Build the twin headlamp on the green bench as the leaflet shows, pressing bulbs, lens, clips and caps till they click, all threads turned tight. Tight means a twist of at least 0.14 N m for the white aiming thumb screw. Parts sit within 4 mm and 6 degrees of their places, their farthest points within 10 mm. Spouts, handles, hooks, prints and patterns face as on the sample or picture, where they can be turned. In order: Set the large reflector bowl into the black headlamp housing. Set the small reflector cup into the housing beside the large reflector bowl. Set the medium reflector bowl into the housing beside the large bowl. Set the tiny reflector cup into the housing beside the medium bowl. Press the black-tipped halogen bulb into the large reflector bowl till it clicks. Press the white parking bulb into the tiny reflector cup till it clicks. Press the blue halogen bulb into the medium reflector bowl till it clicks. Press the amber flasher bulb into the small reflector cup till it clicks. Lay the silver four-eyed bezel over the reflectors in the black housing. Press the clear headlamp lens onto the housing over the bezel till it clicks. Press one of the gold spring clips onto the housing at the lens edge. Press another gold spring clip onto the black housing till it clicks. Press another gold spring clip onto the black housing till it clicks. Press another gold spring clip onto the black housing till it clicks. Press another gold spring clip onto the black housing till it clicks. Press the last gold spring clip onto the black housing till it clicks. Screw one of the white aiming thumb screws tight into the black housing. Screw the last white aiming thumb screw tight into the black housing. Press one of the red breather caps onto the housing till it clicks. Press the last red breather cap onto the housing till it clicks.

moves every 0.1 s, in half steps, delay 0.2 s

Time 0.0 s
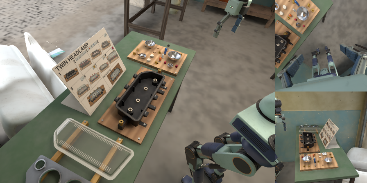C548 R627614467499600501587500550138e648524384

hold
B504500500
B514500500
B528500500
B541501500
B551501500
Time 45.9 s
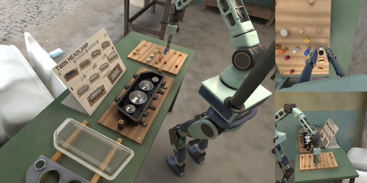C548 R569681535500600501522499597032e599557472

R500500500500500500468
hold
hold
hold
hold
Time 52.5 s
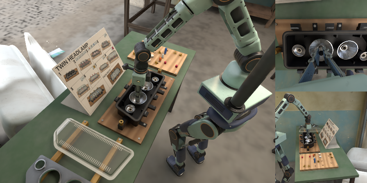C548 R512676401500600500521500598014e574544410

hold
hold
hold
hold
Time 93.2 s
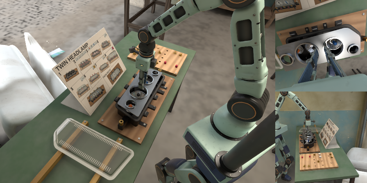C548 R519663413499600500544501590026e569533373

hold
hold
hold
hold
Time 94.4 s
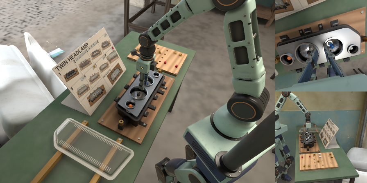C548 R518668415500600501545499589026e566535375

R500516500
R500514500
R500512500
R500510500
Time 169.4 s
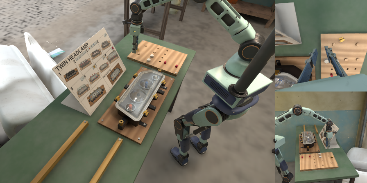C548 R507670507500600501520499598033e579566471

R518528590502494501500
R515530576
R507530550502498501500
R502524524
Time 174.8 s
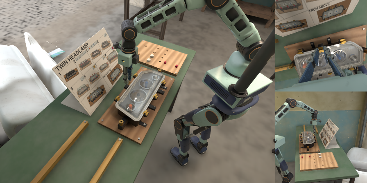C548 R497662416499600500544500590020e576555426

hold
hold
hold
R497502503500502500500
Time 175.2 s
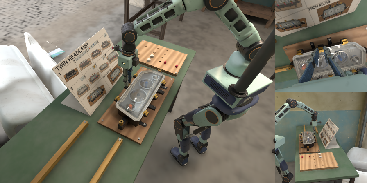C548 R497664416499600500544501590020e576555426

R494504504501504498500
R495504502
R498504499
R500508500
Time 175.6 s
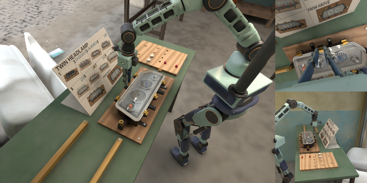C548 R496664417500600500546500589020e575557426

R500510500
R500512500
R500514500
R500514500
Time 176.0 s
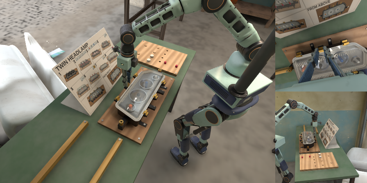C548 R496666417500600500546500589020e574557426

R500514500
R500516500
R500522500
R500528500500500500500
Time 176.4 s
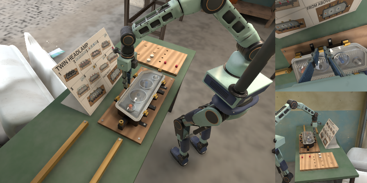C548 R496668417500600500546500589020e574558426

R500532500
R500534500
hold
hold
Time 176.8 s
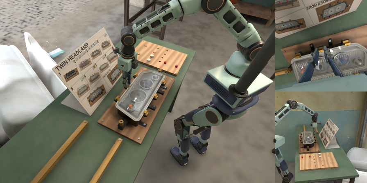C548 R496668417499600500545500589020e574558426

R500518500
R500508500
R500502500
R500500500500500500510
R500500500500500500509
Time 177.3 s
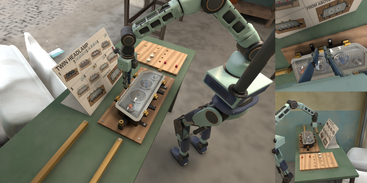C548 R496668417499600500545500589020e574558426

hold
hold
hold
hold
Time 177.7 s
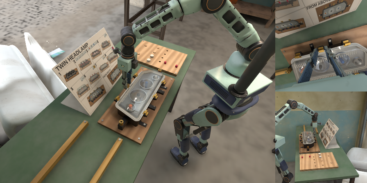C548 R496668417499600500545500589029e574558426

R500478500
R501458503500496500500
R509456521500488500500
R518470543500480500500
R526480563500472500500
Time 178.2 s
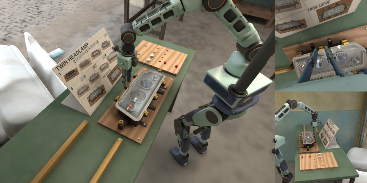C548 R497662417499600500543500590029e577554427

R532488574501466498514
R536494581501464498500
R537498584501464498500
R535502583500464500500
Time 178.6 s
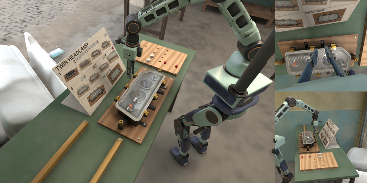C548 R503658432499600501523499597031e582548436

R536506581500464500500
R536508581501464498500
R535508583501464498500e518492537
R534510581500464500500
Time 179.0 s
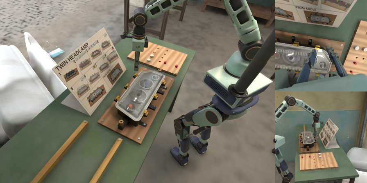C548 R512659452499600501492499600043e588545446

R536512581500464500500
R536516581501466498500
R536518581501466498500
R533522578500464500500
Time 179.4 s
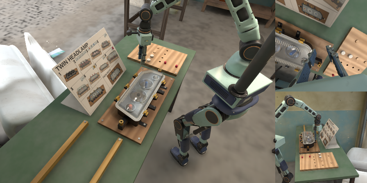C548 R519662470499600501466499594043e592544455

R535526579502464501500
R535532579503464499500
R530536575501464498500
R525546565500466500500
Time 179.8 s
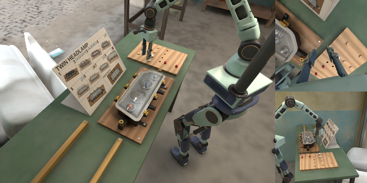C548 R526666485499600501445498584043e595545465

R522552551500470500500
R513546528500480500500
R504532512502490501500
R501516503
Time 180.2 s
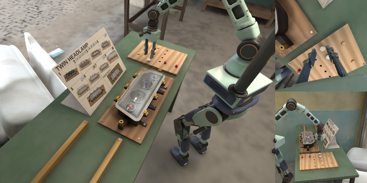C548 R531676498500600501427499568043e595551474

hold
hold
hold
hold
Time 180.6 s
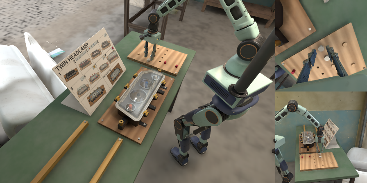C548 R531679498500600502425498566043e594552474

R500512500
R500526500
R500530500497502501500
R498524499
R500516500500500500500
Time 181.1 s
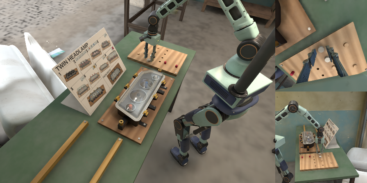C548 R531684499499600501426499567043e593554476

hold
hold
R500500500500500500467
hold
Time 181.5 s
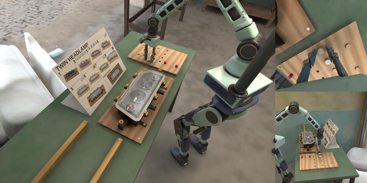C548 R531686499499600501426499567043e592555476

hold
hold
hold
hold
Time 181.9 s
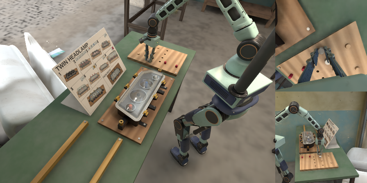C548 R531686499500600501426499567025e592556476

hold
hold
R500474500500498500500
R500448496500494500500
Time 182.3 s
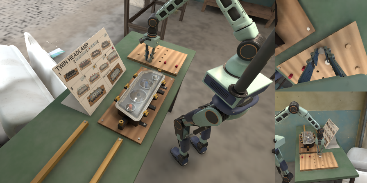C548 R531686499500600501426499567025e592556476

R496428482500484500500
R491424467500474500500
R483428443500466500500
R479438424499464497500
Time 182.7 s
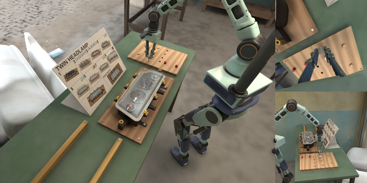C548 R530672495499600502419498558025e597548472

R475448412499462497500
R474456409500462500500
R474466407500464500500
R473470405498464499500
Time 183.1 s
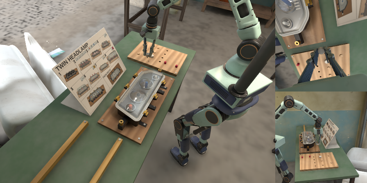C548 R525659474499600502405498530025e599542465

R472474402498464499500
R470476402500462500500
R472480402500464500500
R473484400498464499500
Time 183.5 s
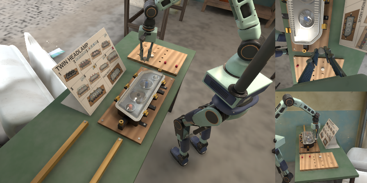C548 R519654456499600501400499506025e597541458

R471488400498462499500
R471488400500462500500
R471490400499464502500
R473492400499464502500
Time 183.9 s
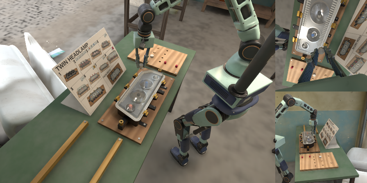C548 R513651434499600501402500478025e591543452

R472494398500462500500
R472498398500462500500
R469500399499464502500
R469502399499464502500
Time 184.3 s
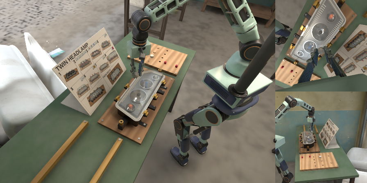C548 R507650412499600501412500452025e583548444

R471504400498464499500
R473508400500464500500
R473512400499462502500
R471518400499462502500
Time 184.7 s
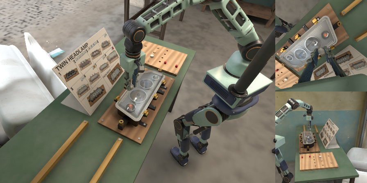C548 R500651387499600501431500427025e574558433

R471524404499464502500
R473532407499464502500
R477544419499466502500
R482552438499470502500
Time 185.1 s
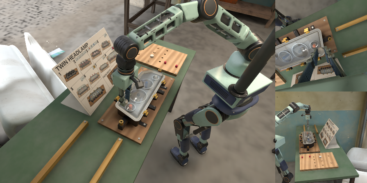C548 R494657367499600501454500411025e567572419

R488546464499480502500
R495534485497490501500
R498516499
R499506502
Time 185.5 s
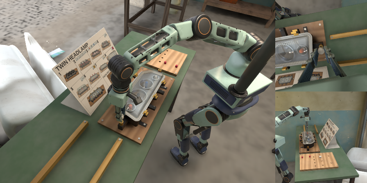C548 R492665360499600500465500406025e564582411

hold
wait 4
R502500501
R504502501503500499500
R504504501
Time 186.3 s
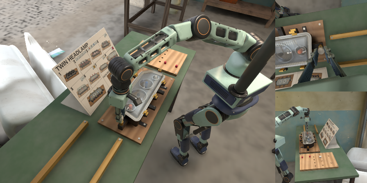C548 R492666360498600500465499406025e564582411

R502506501
R500506500
R500508500
R500510500
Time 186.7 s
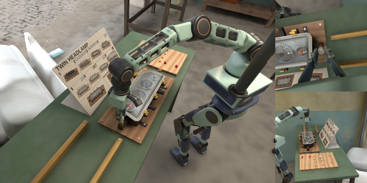C548 R493667360499600501465500406025e564582411

R500510500
R500508500
R500508500
R500510500
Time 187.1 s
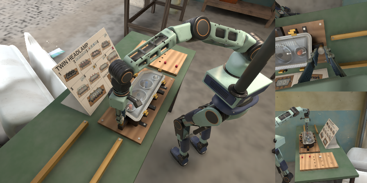C548 R493669360499600501465500406025e563583411

R500510500
R500510500
R500508500
R500506500
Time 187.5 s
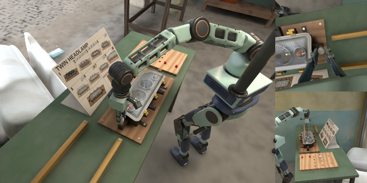C548 R493671360499600501465500406025e563584411

R500500500
hold
hold
hold
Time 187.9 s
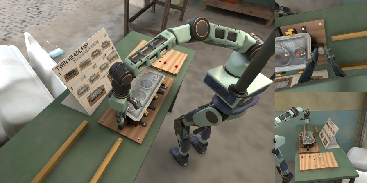C548 R493671360499600500465500406025e563584411

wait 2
R500502500500516500500
R500502500500534500500
R500502500500552500500
R500502500500566500500
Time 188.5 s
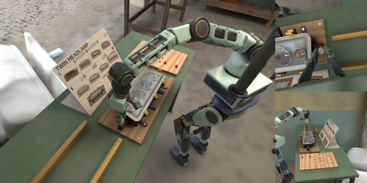C548 R493671360499600500458500409025e563584411

R500502500500584500500
R500502500499598502500
R500504500499604502500
R500504500499606502500
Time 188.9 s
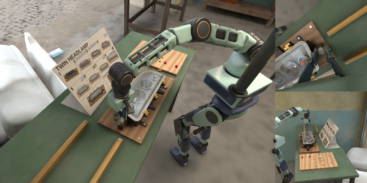C548 R493671360499600500417500444025e564583408

R502504501501606503500
R502504501501606503500
R502504501501606503500
R502504501501606503500
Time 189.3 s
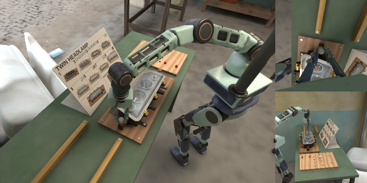C548 R493671360500600500405500530025e565582406

R502504501501606503500
R502504501501606503500
R504504501502606501500
R504504501502604501500
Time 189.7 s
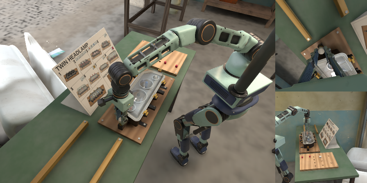C548 R492671360499600500446500584025e567580403

R504504501502606501500
R504504501502606501500
R502504501502606501500
R502504501502608501500
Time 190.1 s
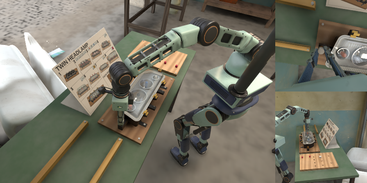C548 R492671360499600500521501598025e568579400

R502504501502606501500
R502504501502606501500
R502504501502606501500
R502504501500608500500
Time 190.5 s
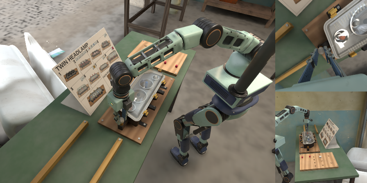C548 R493671360499600500590501545025e570579397

R502504501500606500500
R502504501502604501500
R502504501502592501500
R500504500500574500500
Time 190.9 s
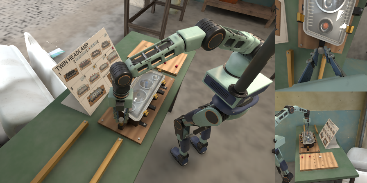C548 R493671360499600500595501468025e571579394

R500504500502540501500
R500504500502514501500
hold
hold
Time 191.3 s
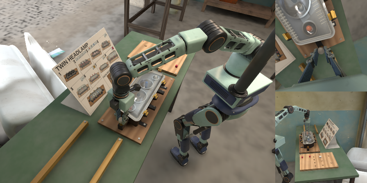C548 R493671360499600500578501438025e572579392

R499504502500500500511
hold
R500502500
hold
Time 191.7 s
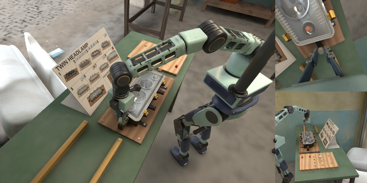C548 R493672360500600500578500437033e572580392

R500500500499482502500
R500500500500456500500
R500500500500430500500
R500500500500408500500
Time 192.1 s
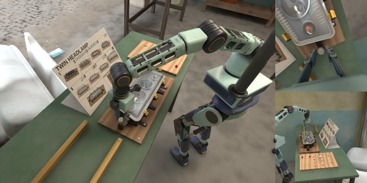C548 R493672360499600500583501445036e572579393

R500500500500396500500
R500498500501392498500
R500500500501394498500
R500500500500396500500
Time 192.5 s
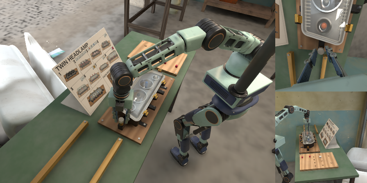C548 R493672360499600500599501511036e570579396

R501500498500394500500
R500500500500392500500
R500502500501394498500
R500500500501392498500
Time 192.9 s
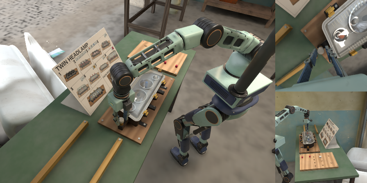C548 R493672360499600501563500578036e569578399

R500500500501392498500
R500500500500392500500
R498500499500394500500
R499498497501394498500
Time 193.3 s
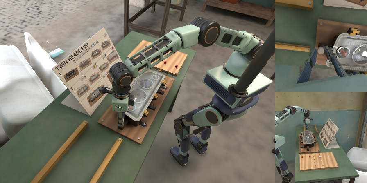C548 R493672360499600501487499599036e568579402

R500500500501396498500
R500500500500392500500
R502500501500392500500e489506519
R500500500501394498500
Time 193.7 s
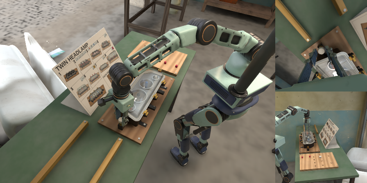C548 R493672360499600500414499552036e566580405

R500500500501394498500
R500500500500394500500
R501500498500394500500
R500500500500392500500
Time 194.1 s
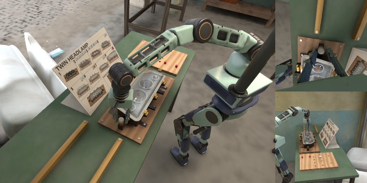C548 R493672360499600500403499475036e564582408

R500500500501392498500
R500500500501394498500
R498500499500396500500
R500500500500394500500
